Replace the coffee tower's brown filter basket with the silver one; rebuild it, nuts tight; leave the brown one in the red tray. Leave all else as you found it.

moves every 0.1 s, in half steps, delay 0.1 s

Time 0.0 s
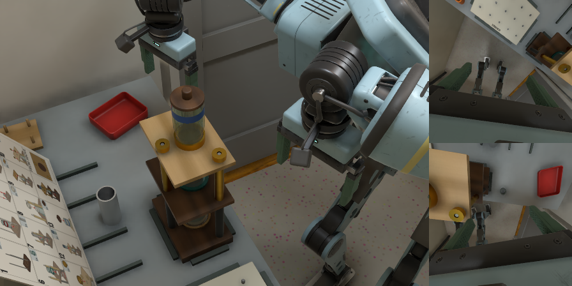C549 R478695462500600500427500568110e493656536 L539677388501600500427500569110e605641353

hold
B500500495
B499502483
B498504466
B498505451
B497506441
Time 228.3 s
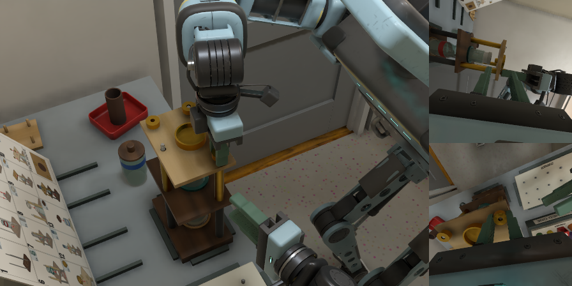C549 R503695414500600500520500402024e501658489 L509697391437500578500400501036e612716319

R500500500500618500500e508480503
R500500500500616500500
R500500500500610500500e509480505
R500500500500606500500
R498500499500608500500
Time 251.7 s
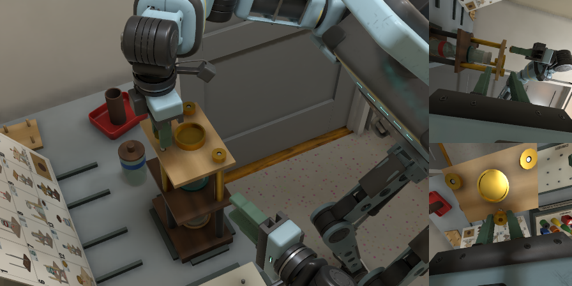C549 R477690420500600500543500410026e501659490 L509697391437500578500400501036e612715319

R500510500
R501508498500482500500
R500508500500450500500e497504501
R500508500500428500500e497504501
R500508500500422500500e496510499
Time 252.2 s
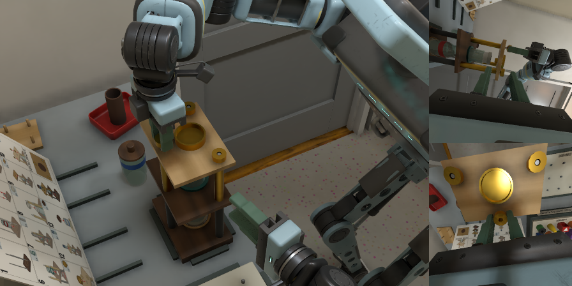C549 R477693420500600500558500419026e500660491 L509697391437500578500400501036e612715319

R500510500500440500500e497506501
R500510500500472500500e497504501
R500506500
hold
hold
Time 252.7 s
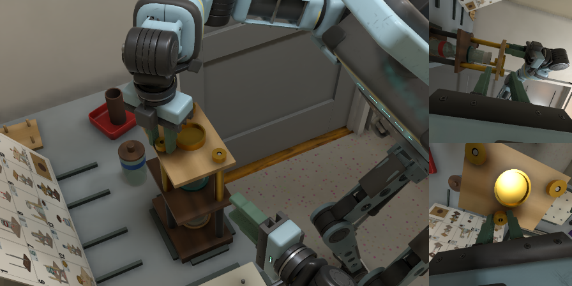C549 R477695420500600500587500450026e499662491 L509697391437500578500400501036e612715319

R500502500500546500500
R500504500500592500500
R500504500500608500500e503490503
R500504500500608500500
R499504502500608500500
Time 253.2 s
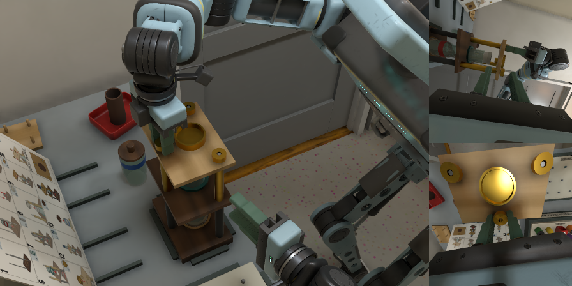C549 R477695420500600500539500408026e500660491 L509697391437500578500400501036e612716319

R499504502500608500500e501492503
R499504502500608500500
R499504502500608500500
R499504502500608500500e503490503
R499504502500610500500
